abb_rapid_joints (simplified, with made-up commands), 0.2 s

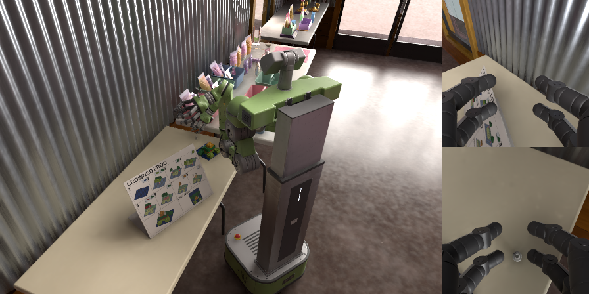R joints -20 24 40 40 55 -89 70, 653 141 84, 26 59 -76, 92 -40 0, 28, tips 18 -22 147, 18 22 147, -18 21 147, -18 -22 146. L joints -7 -26 94 105 37 145 -140, 286 408 463, 15 92 -37, 99 -16 0, 43, tips 18 29 146, 18 -30 147, -18 -30 147, -18 30 146. Torso joints 591. Base. Camera -924 959 1279, 67 -43 -60, -54 -84 1
T_ROB_R: MoveAbsJ [-20.5,24.2,39.5,39.6,55.1,-89.2,69.6], v10, fine, tool0;
T_ROB_R: g_MoveTo 27.7;
T_ROB_R: Set_thumb [18.4,-22.0,146.9];
T_ROB_R: Set_index [18.4,21.6,146.7];
T_ROB_R: Set_middle [-18.4,21.4,146.8];
T_ROB_R: Set_ring [-18.4,-21.8,146.3];
T_ROB_L: MoveAbsJ [-7.3,-26.3,94.4,105.3,37.4,144.5,-140.0], v10, fine, tool0;
T_ROB_L: g_MoveTo 43.0;
T_ROB_L: Set_thumb [18.4,29.5,146.4];
T_ROB_L: Set_index [18.4,-29.5,146.8];
T_ROB_L: Set_middle [-18.4,-29.5,146.7];
T_ROB_L: Set_ring [-18.4,29.7,146.4];
Set_torso [591.2];
Set_base [0.0,0.0,0.0];

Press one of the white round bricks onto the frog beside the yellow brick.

T_ROB_R: MoveAbsJ [-20.7,25.2,38.5,38.9,54.6,-88.0,69.0], v30, fine, tool0;
T_ROB_R: g_MoveTo 27.8;
T_ROB_R: Set_thumb [18.4,-22.4,147.1];
T_ROB_R: Set_index [18.4,21.9,146.8];
T_ROB_R: Set_middle [-18.4,21.7,146.8];
T_ROB_R: Set_ring [-18.4,-21.5,146.7];
T_ROB_L: MoveAbsJ [5.0,-29.9,89.4,111.9,43.5,146.4,-139.2], v300, fine, tool0;
T_ROB_L: g_MoveTo 43.5;
T_ROB_L: Set_thumb [18.4,29.8,147.1];
T_ROB_L: Set_index [18.4,-29.8,146.9];
T_ROB_L: Set_middle [-18.4,-29.7,146.3];
T_ROB_L: Set_ring [-18.4,29.9,146.4];
Set_base [0.0,-0.1,0.0];
